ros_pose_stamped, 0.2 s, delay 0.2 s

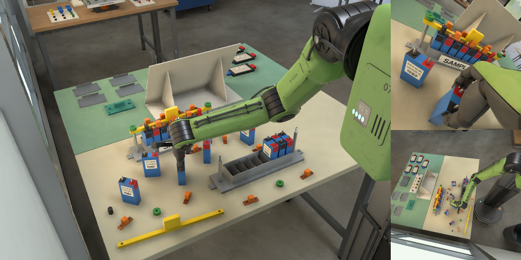R 349 -505 88, 0 0 -100, -20 -98 0, 50, tips 15 14 124, 24 79 126, 7 79 125, -10 41 60. Base. Camera 495 364 879, -18 -78 -60, -97 26 -4
pose: {position: {x: 0.3486, y: -0.5050, z: 0.0882}, orientation: {x: -0.995, y: 0.101, z: 0.000, w: 0.002}}
gripper: {position: 0.0500}
thumb: {thumb_x: 0.0153, thumb_y: 0.0139, thumb_z: 0.1245}
index: {index_x: 0.0240, index_y: 0.0789, index_z: 0.1255}
middle: {middle_x: 0.0066, middle_y: 0.0789, middle_z: 0.1254}
ring: {ring_x: -0.0100, ring_y: 0.0408, ring_z: 0.0605}
base: {forward: 0.0000, left: 0.0000, turn_left: 0.000}

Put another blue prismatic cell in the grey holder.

pose: {position: {x: 0.3503, y: -0.5012, z: 0.1244}, orientation: {x: -0.995, y: 0.102, z: 0.001, w: -0.018}}
gripper: {position: 0.0354}
thumb: {thumb_x: 0.0180, thumb_y: 0.0468, thumb_z: 0.1164}
index: {index_x: 0.0226, index_y: 0.0622, index_z: 0.1226}
middle: {middle_x: 0.0060, middle_y: 0.0612, middle_z: 0.1204}
ring: {ring_x: -0.0100, ring_y: 0.0418, ring_z: 0.0567}
